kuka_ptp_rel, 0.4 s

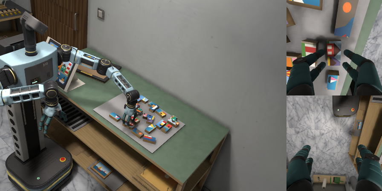R joints 113 48 -97 102 -73 97 144, 461 -192 290, 0 0 -100, 0 100 0, 112, tips 19 -66 131, 19 66 131, -19 66 131, -19 -66 131. L joints 77 35 -86 51 -96 80 -71, 602 316 57, 0 0 -100, 6 -100 0, 45, tips 18 30 131, 19 -30 131, -19 -30 131, -19 30 131. Torso joints 699. Base. Camera 1312 -845 1301, -39 71 -59, 81 57 15

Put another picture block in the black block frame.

R: PTP_REL {A1 0.02, A2 0.02, A3 0.01, A4 0.05, A5 0.01, A6 0.00, A7 0.03}
L: PTP_REL {A1 -0.83, A2 -1.19, A3 -0.08, A4 -2.29, A5 -0.02, A6 -1.05, A7 -1.06}
L: GRIP(44.9)
